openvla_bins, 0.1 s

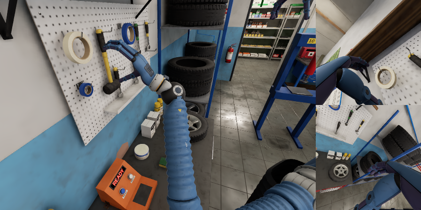R 596 -403 666, 2 84 54, -43 -48 76, 116, tips 15 -27 139, 23 111 142, 6 111 142, -11 111 137. L -153 -148 534, -94 -12 31, 12 75 65, 116, tips 15 27 139, 23 -111 142, 6 -111 142, -11 -111 138. Camera 1023, -1 -84 -54

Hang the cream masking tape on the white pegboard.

128 128 128 128 128 128 255 128 128 128 128 128 128 128 128 128 128 128 128 134 132 128 128 128 128 255 128 128 128 128 128 128 128 128 128 128 128 128
